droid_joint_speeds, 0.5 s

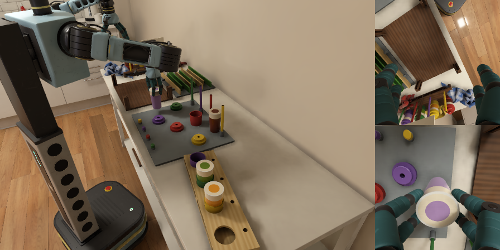R joints 70 39 -89 107 71 -83 1, 425 -116 137, 0 0 -100, 38 92 0, 39, tips 19 -27 130, 19 28 131, -19 29 131, -19 -29 131. L joints 87 51 -71 111 -88 107 -172, 444 200 347, 4 3 -100, -62 78 0, 112, tips 19 66 131, 19 -66 131, -19 -66 131, -19 66 131. Torso joints 753. Base. Camera -314 -1065 707, 59 59 -55, 68 -73 -5

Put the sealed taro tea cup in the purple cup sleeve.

[-0.03, 0.78, 0.07, 0.52, 0.07, 0.04, -0.25, 0.78, 0.000, 0.000, 0.000, 0.000, 0.000, 0.000, 0.000, 0.000, 0.000, 0.000, 0.000, 0.000, 0.00, 0.00, 0.00, 0.00, 0.00, 0.00, 0.00, 0.00, 0.000, 0.000, 0.000, 0.000, 0.000, 0.000, 0.000, 0.000, 0.000, 0.000, 0.000, 0.000, 0.000, 0.000, 0.000, 0.000]
